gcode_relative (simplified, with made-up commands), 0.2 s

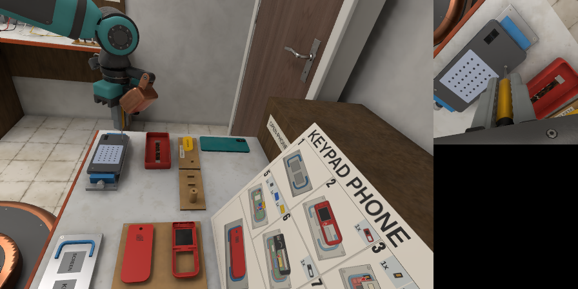R 424 245 95, -1 -1 -100, 36 93 -1, 14. Camera 628 -303 450, 8 82 -57, 99 1 15

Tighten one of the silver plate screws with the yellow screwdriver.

G91 G1 X-0.6 Y-0.1 Z-0.1 A0.0 B0.0 C-3.5 S0.3
